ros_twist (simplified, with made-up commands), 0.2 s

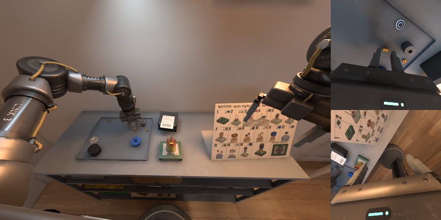R 359 -267 340, 0 0 -100, -63 -77 0, 110. L 558 256 46, 0 0 -100, 38 -93 0, 28. Base. Camera 133 9 590, 73 8 -67, 11 -99 0

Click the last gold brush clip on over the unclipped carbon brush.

right_twist: {linear: {x: 0.000, y: 0.000, z: 0.000}, angular: {x: 0.00, y: 0.00, z: 0.00}}
right_gripper: {position: 0.110}
left_twist: {linear: {x: 0.001, y: 0.002, z: -0.043}, angular: {x: 0.00, y: 0.00, z: 0.24}}
left_gripper: {position: 0.028}
cmd_vel: {linear: {x: 0.000, y: 0.000}, angular: {z: 0.00}}
